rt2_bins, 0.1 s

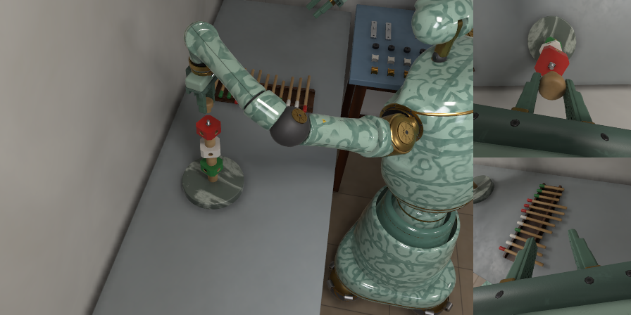R 652 -177 266, 37 69 -62, 88 -48 0, 46. L 529 493 365, 0 0 -100, -27 96 0, 34. Base. Camera -136 1103 1232, 43 -47 -77, -74 -67 -1

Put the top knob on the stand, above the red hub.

0 128 128 128 128 128 128 147 128 128 124 128 128 128 199 128 128 128
